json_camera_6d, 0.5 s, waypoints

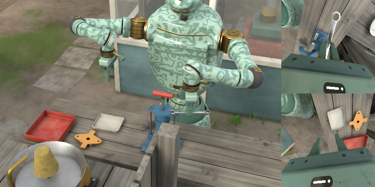R -150 -85 1876, 2 79 61, -33 58 -74, 44. L 210 74 1650, 2 79 61, -6 61 -79, 13. Base. Camera 1316, -2 -80 -60
{"right": {"position": [-0.150, -0.085, 1.876], "rotation": [0.942, 0.188, -0.278, -0.335, 0.577, -0.745], "gripper": 0.044}, "left": {"position": [0.210, 0.074, 1.650], "rotation": [0.998, 0.017, -0.062, -0.059, 0.609, -0.791], "gripper": 0.013}, "base": [0.000, 0.000, 0.000]}

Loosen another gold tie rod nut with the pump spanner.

{"right": {"position": [-0.149, -0.086, 1.876], "rotation": [0.942, 0.188, -0.278, -0.335, 0.577, -0.745], "gripper": 0.044}, "left": {"position": [0.240, 0.057, 1.678], "rotation": [0.999, 0.008, -0.048, -0.043, 0.609, -0.792], "gripper": 0.000}, "base": [0.000, 0.000, 0.000]}
